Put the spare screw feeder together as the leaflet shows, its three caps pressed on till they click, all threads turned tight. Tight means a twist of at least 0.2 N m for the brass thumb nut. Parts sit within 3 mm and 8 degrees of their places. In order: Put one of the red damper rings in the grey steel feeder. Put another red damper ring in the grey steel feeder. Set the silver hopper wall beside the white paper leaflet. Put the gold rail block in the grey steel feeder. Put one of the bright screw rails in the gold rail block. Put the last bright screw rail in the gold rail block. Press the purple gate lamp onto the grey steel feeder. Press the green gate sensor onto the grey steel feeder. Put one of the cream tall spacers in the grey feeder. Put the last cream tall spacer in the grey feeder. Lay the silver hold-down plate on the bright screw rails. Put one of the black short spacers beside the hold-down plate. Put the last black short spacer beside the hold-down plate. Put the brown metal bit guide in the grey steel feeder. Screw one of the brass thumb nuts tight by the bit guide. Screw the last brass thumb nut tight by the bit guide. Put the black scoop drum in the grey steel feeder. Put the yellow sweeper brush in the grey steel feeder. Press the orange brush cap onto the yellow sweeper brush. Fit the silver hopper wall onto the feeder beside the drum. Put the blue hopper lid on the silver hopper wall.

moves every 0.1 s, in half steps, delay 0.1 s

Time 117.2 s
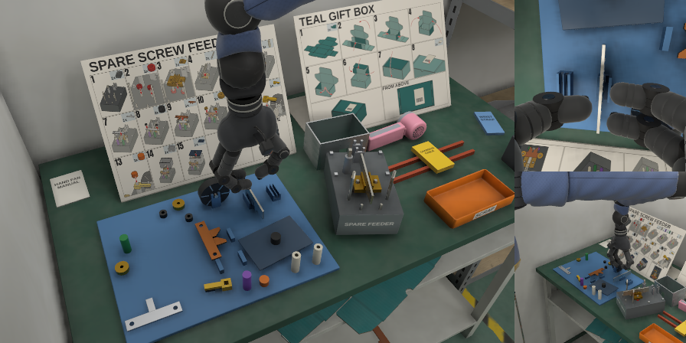C543 R498663415506600502409506459014t500481658i515518660m485517660e587527426

hold
R500498498
hold
hold
R501508496
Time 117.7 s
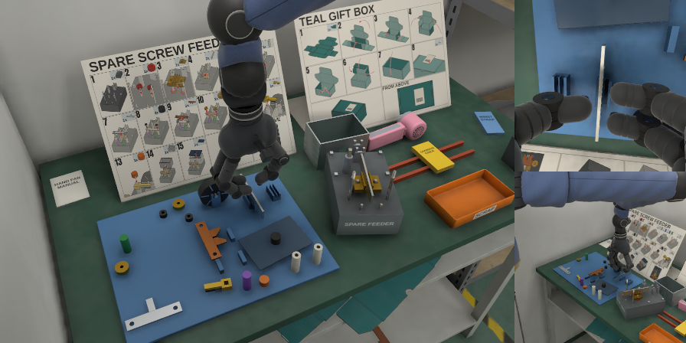C543 R498665416505600503409506459014t500481658i515518660m485517660e587527426

R503518496
R503524496
R502524498
R500520498
R500512498
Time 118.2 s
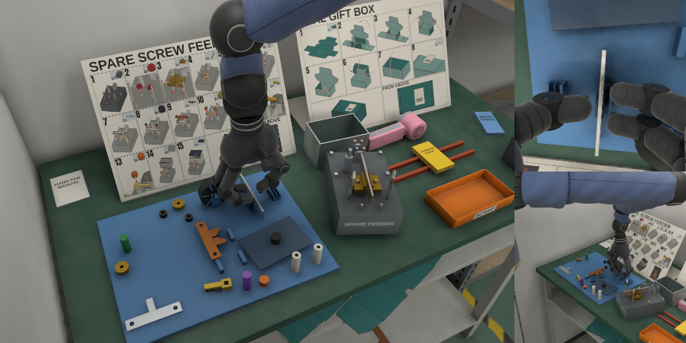C543 R498672416505600503409506459014t500481658i515518660m485517660e586532425

R501504496
hold
hold
hold
Rt500505500i500495500m500495500
hold
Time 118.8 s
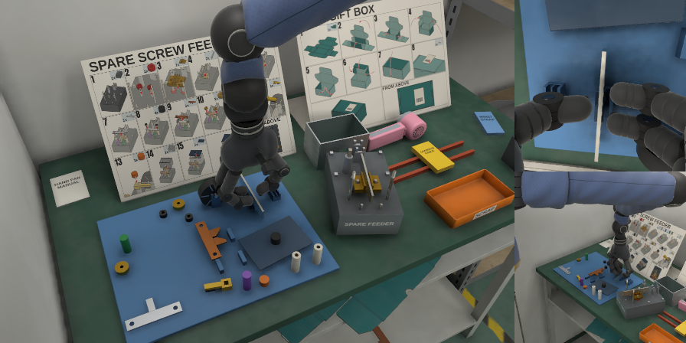C543 R498672415505600503409506459012t500482658i515517660m485516660e586532425

Rt500504500i500495500m500495500
Rt500504500i500495500m500495500
Ri500495500m500495500
Rt500504500i500495500m500495500
Rt500504500
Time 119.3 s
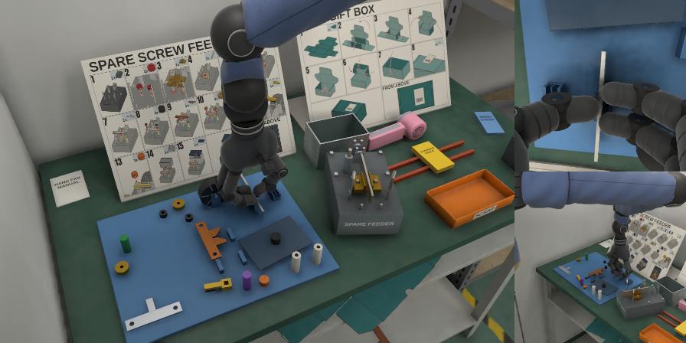C543 R498672415505600503409506459000t500489659i515509661m485509660e586532425

R501498496t500500499i500499499m500500499
Rt500501498i500498498m500498498
hold
Rt500503498i500497499m500497499
Rt500504498
Ri500496499m500496499
Rt500505497i500496498m500496498
R500496498
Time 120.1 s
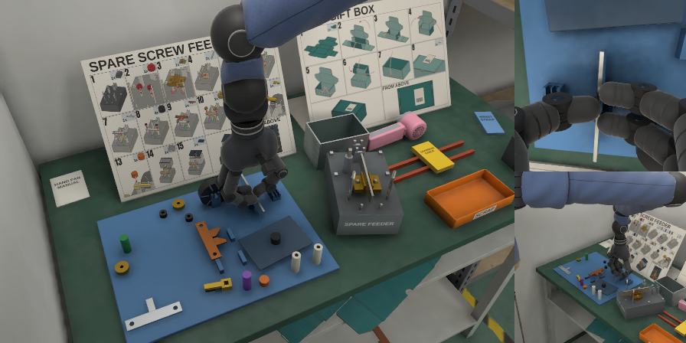C543 R498672415505600503409506459000t500488658i515508660m485508660e586532425

R500492498t500506497i500495498m500495498
R500486498
R500482498t500507496i500494497m500494497
R501482496
R500480498
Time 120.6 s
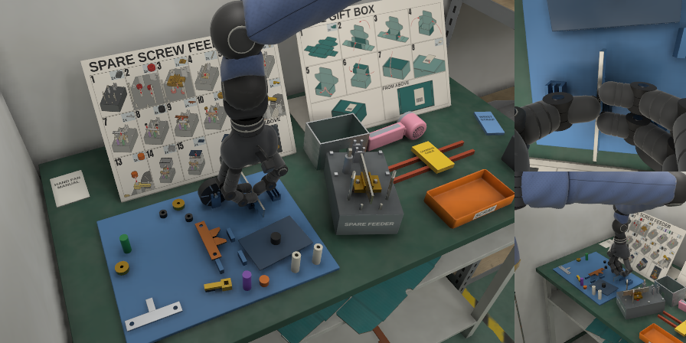C543 R498670415505600503409506459000t500489659i515508661m485508660e587531425

R500476498
R500464498e503480504
R500452498e507472505
R497438496e507468505
R500428498500496500500e513466506
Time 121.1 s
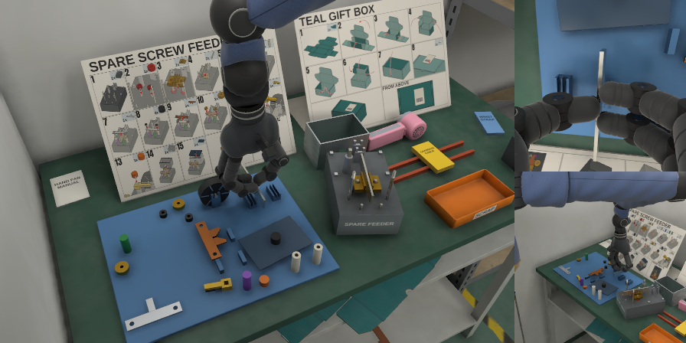C543 R499661415505600503409506459000t500489659i515508661m485508660e589524427

R504426497498478500500e519458508
R510432497498460500500e523458507
R512444498498450502500e521464505
R514456498496444503500e523464505
R518462498496444503500e527472504
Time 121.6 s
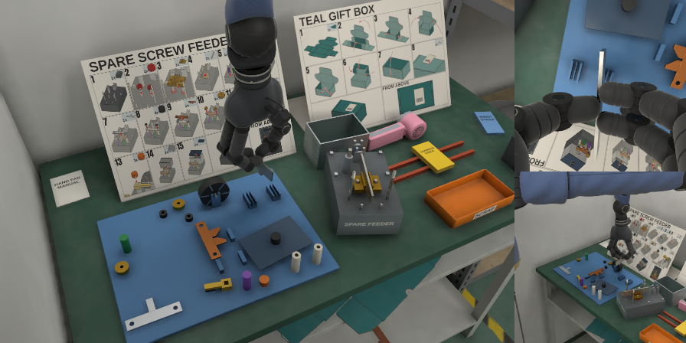C543 R500644415502600503427504432000t500489659i515508661m485508660e596512429

R524464499498446502500e533476506
R526466499500446502500
R532470498500444502500
R532472498498444502500
R536478497498446502500e547480502
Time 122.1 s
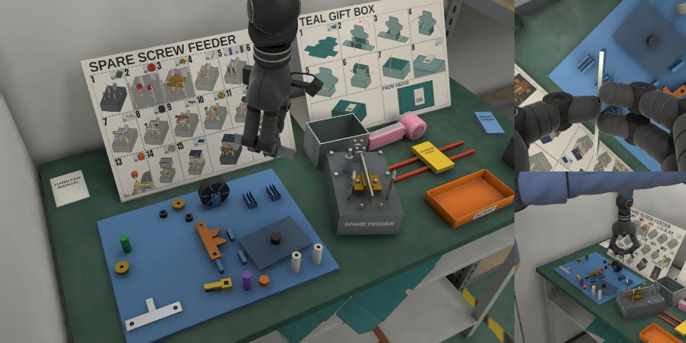C543 R508635416499600502472502404000t500489659i515508661m485508660e607506429

R536482499501446504500e546482500
R538484499503444504500e550488499
R540488497502444502500e550490499
R540488499500446502500e548488498
R540492499501446504500
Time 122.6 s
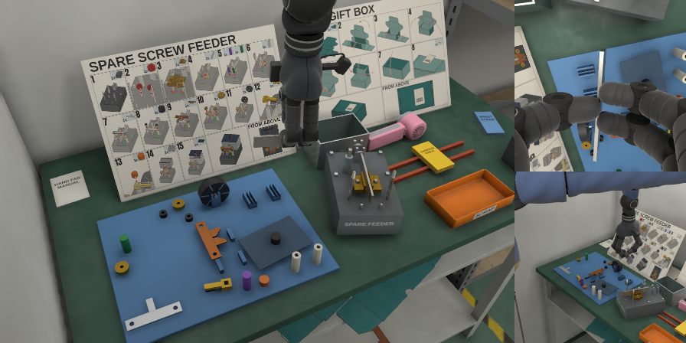C543 R518632416495600502525503403000t500489659i515508661m485508660e621500429

R540494499503444504500
R542492498504444503500
R542494498504446503500
R540496497504446503500e549498491
R540498497504446503500e553496491
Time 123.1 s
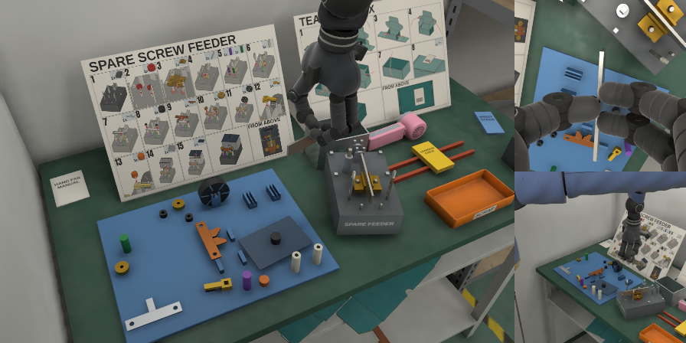C543 R530631416491600501571507430000t500489659i515508661m485508660e635499427

R540496499504444503500e553500489
R540498499504444503500e553500489
R540500499504446503500e553506487
R544498498506446503500e559502486
R556504496506450503500e574516480
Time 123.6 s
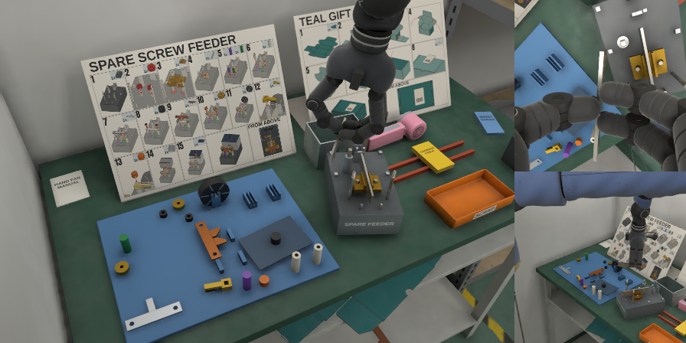C543 R541632417488599501596512476000t500489659i515508661m485508660e650499424

R564510497504458503500e585530474
R562532498502476502500e571544476
R548546500e544532484
R526558499e513526494
R506552497e495516505
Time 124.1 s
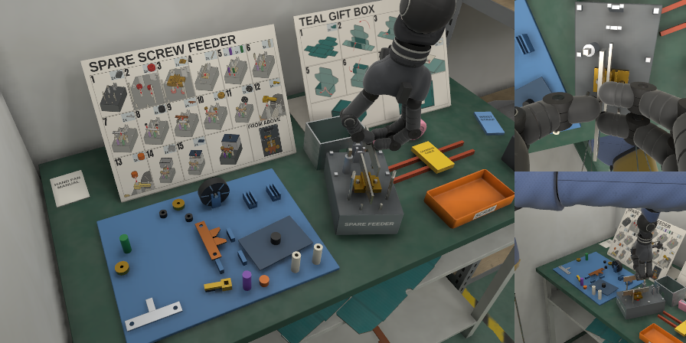C543 R556640417486599500599514502000t500489659i515508661m485508660e664507420

R499542496
R500528498
R501512496t500508495m500493496
hold
hold
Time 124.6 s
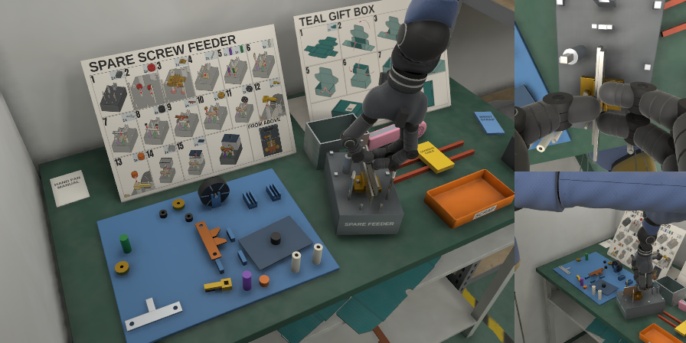C543 R556650417486599500599514501000t500489659i515508661m485508660e662509420

hold
R498498498502498498500
R500500498
R500500498500500498500
R500502498
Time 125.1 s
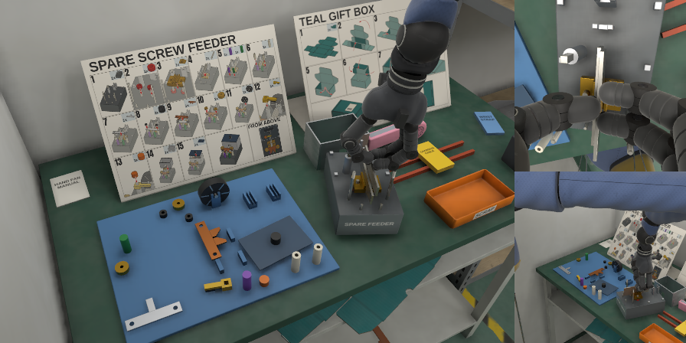C543 R556650417487599501599513502000t500489659i515508661m485508660e660509421

R499502496
R501502496
R500502498
R500502498
hold
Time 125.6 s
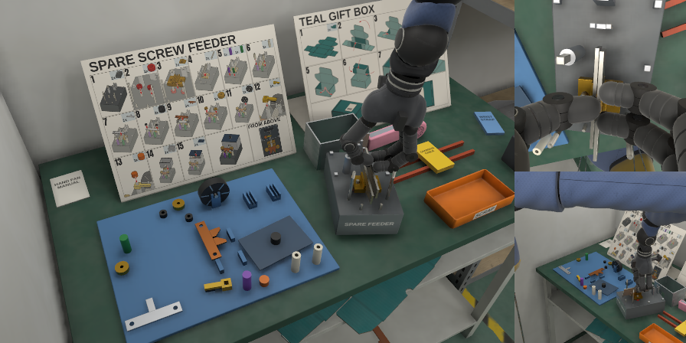C543 R556652417487599500599513502000t500489659i515508661m485508660e660510421

hold
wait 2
R499498496
R499500496
R500502498
hold
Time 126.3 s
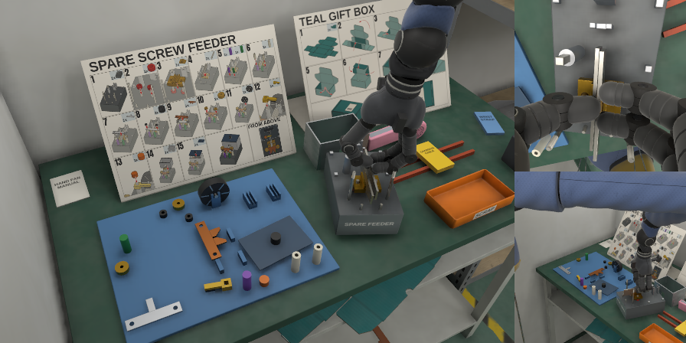C543 R556653417487599500599513502000t500489659i515508661m485508660e659510421

R499500496
R499500496
R500502498
hold
R501502496
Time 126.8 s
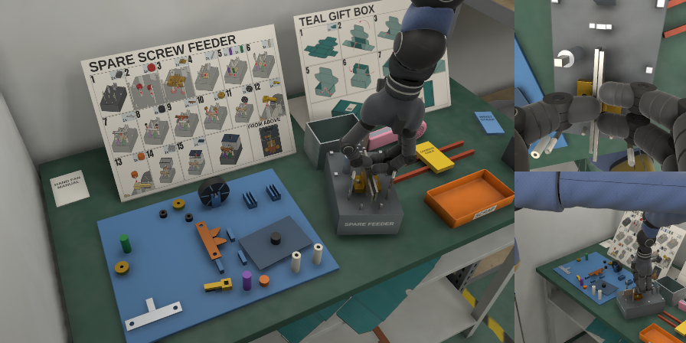C543 R556653417487599500599513502000t500489659i515508661m485508660e659511421

hold
hold
R500500498
R499498496
R499496496
R501496496
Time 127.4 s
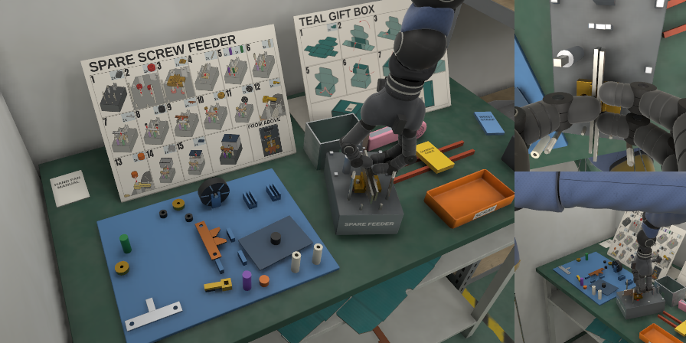C543 R556653417487599500599513502000t500489659i515508661m485508660e659511421

hold
hold
R500498498
hold
R500500498
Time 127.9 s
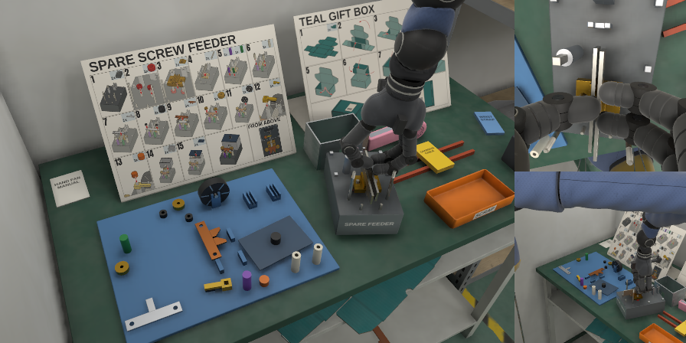C543 R557653417487599500599513502000t500489659i515508661m485508660e659511421

R500502498
hold
hold
hold
R499496496t500504497i500497498m500497498
Rt500500499i500499500m500499500
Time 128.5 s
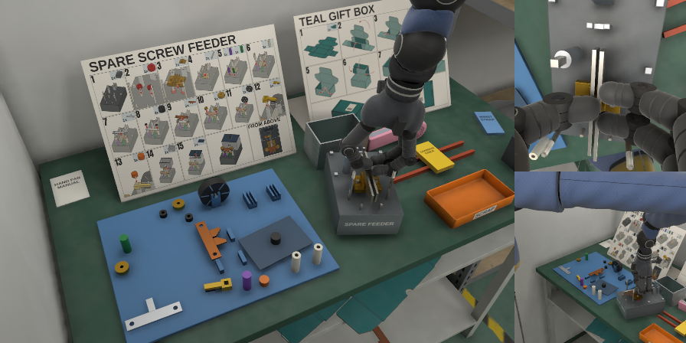C543 R557654417487599500599513502000t500489659i515508661m485508660e659511421

Rt500498500i500502500m500502500
Rt500497500i500503500m500503500
Rt500494500i500508500m500508500
Ri500508500m500508500
hold
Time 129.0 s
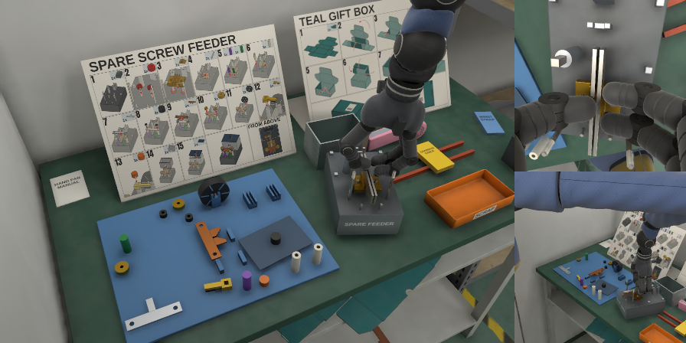C543 R556654417487599500599513502009t500483659i515514661m485514660e659511421

hold
hold
hold
R500492498
R499484496
R499474496
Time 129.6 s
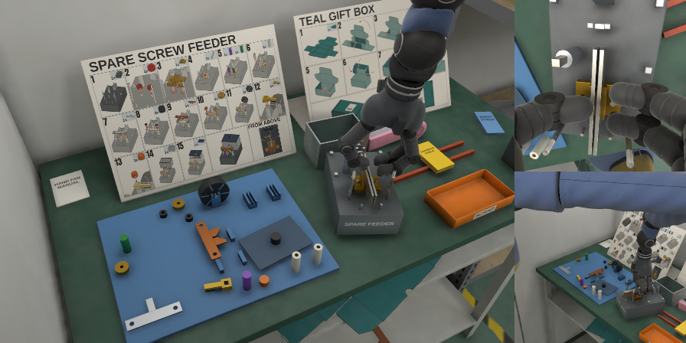C543 R556653417487599500599513502013t500482658i515517661m485517661e660511421

R502466498
R502456498
R499448496e512478496
R497448496
R500452498500500498500
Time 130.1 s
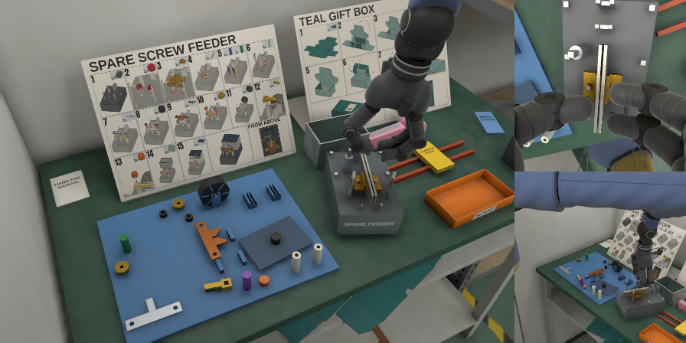C543 R556641417487599501599513502013t500482658i515517661m485517661e663506420

R500464498
R500482498
hold
hold
hold
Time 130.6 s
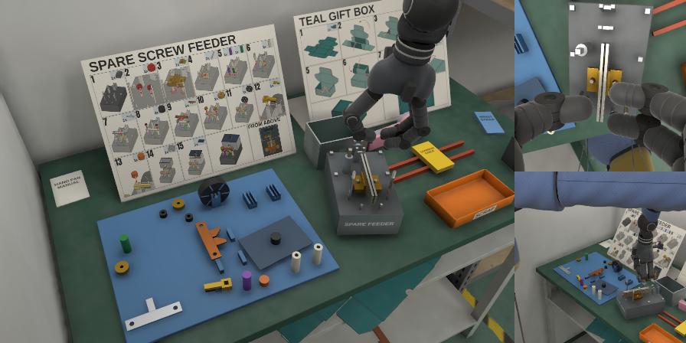C543 R556637417488599500599512502013t500482658i515517661m485517661e664505419

Rt500497503i500502502m500502502
Rt500482514i500518513m500518513
Rt500455521i500545520m500545520
Rt500442515i500559514m500559514
Rt500451504i500552503m500552503
hold
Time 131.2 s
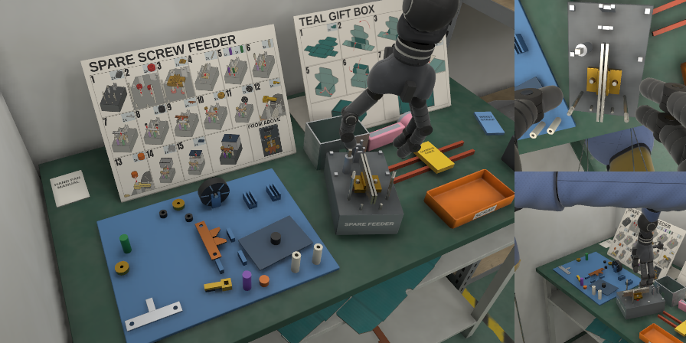C543 R557637417488599500599512502117t500430681i515570681m485569681e664505419

Rt500485496i500513497m500513497
Rt500493498
Rm500502500
Rt500501500i500498500m500498500
R495490495t500511500i500490500m500489500
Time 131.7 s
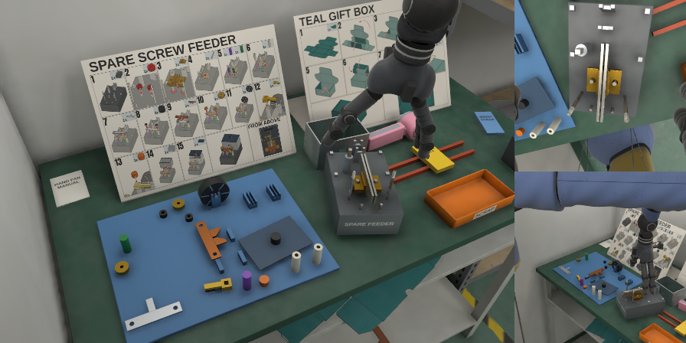C543 R557637417488599500599512502152t500408677i515590678m485591678e664505419

R490482489500502500500t500511500i500488500m500488500
R479478479498508500500t500510499i500489499m500489499
R465480468498516498500t500508500i500489500m500489500
R454484460497526496500t500507500i500488500m500488500
R447488455496534497500t500506500i500488500m500488500e436492521
